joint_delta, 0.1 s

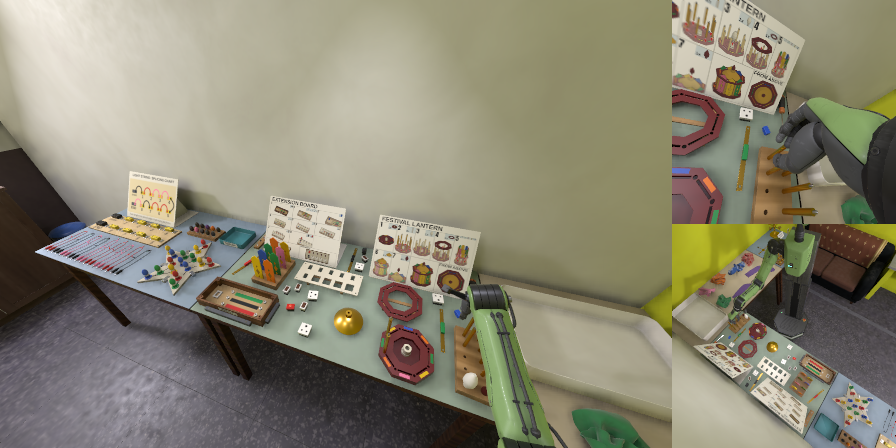R joints 23 21 87 -78 34, 593 -353 975, 2 1 -100, 81 -59 1, 17, tips 15 31 124, 24 63 125, 6 63 125, -10 40 66. Torso joints 837. Base. Camera 138 8 1609, 81 8 -58, 10 -99 0

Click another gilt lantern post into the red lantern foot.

R492530458522542501t500499500i500500500m500500500r500500500 B500500500
